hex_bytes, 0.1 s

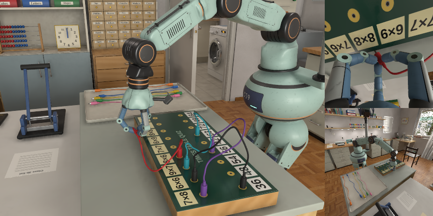R -78 384 760, -5 100 -3, -50 -5 -87, 11, tips 0 -13 129, 15 6 131, -11 4 131. Base. Camera 436, 0 37 93, 100 0 0

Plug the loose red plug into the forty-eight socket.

8017F8800800800800FFF800800800800800800800800800800800800
